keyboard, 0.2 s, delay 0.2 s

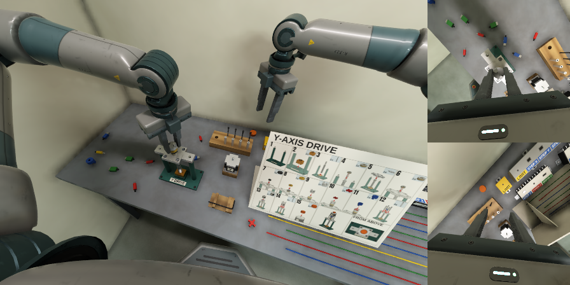R 193 390 469, 0 100 0, 36 0 -93, 61. L -136 410 327, -10 99 10, 75 0 67, 29. Base. Head 9 50. Camera 1397, 0 77 64, 100 0 0

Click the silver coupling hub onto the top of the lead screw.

L> d1 r1 z12
